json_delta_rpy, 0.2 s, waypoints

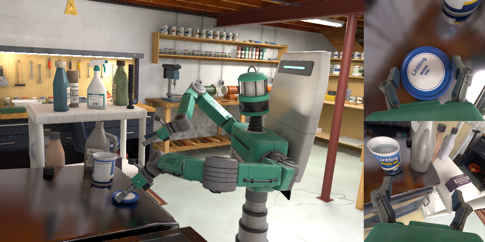R 558 -164 212, 88 -4 -47, -5 -100 -1, 116. L 628 168 75, 66 -19 -73, -33 -94 -6, 106. Base. Camera 535 1350 629, -11 -97 -20, -99 10 5

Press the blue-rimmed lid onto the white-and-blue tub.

{"right": {"position": {"x": -0.5, "y": -0.2, "z": 0.3}}, "left": {"position": {"x": -1.6, "y": -5.3, "z": 31.4}, "grip": 0.83}, "base": {"forward": 0.2, "left": -0.1, "turn_left": 0.0}}
